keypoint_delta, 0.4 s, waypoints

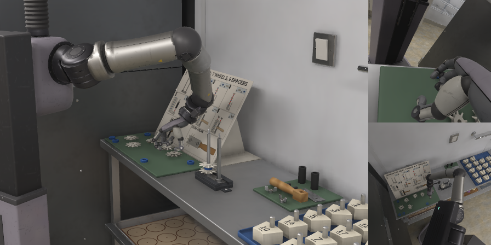R -52 538 1660, -7 96 -28, -97 0 23, 23, tips 14 14 91, 13 64 92, 5 36 62, -8 34 55. Base. Camera 593, 0 26 97, 100 0 0

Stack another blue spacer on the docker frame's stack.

R424529548502494481493494480t500500500i499500500m500500501r500500500 B500500500
